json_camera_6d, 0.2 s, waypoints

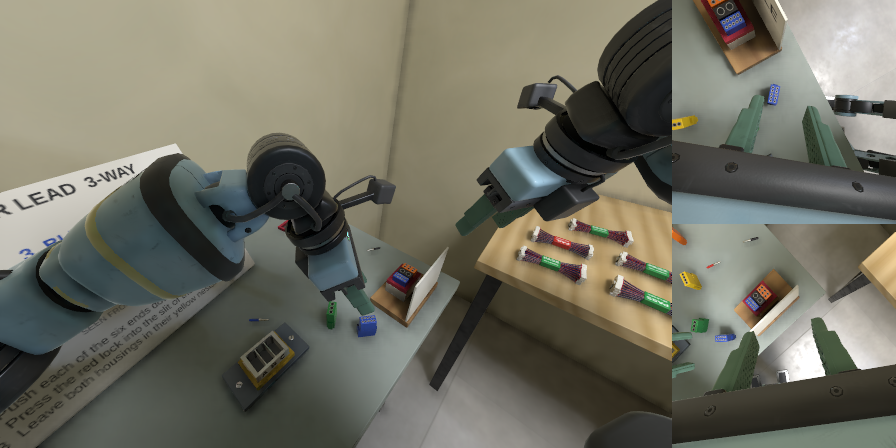R 209 -3 341, -12 50 86, 96 -17 23, 54. L 37 99 356, 42 71 57, 11 58 -81, 41. Base. Camera 420, 0 -81 -59
{"right": {"position": [0.209, -0.003, 0.341], "rotation": [-0.257, -0.849, 0.461, 0.959, -0.166, 0.230], "gripper": 0.054}, "left": {"position": [0.037, 0.099, 0.356], "rotation": [0.899, -0.403, -0.169, 0.108, 0.580, -0.807], "gripper": 0.041}, "base": [0.000, 0.000, 0.000]}

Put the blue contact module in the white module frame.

{"right": {"position": [0.209, -0.003, 0.341], "rotation": [-0.257, -0.849, 0.461, 0.959, -0.166, 0.230], "gripper": 0.054}, "left": {"position": [0.039, 0.107, 0.366], "rotation": [0.899, -0.405, -0.166, 0.112, 0.580, -0.807], "gripper": 0.041}, "base": [0.000, 0.000, 0.000]}
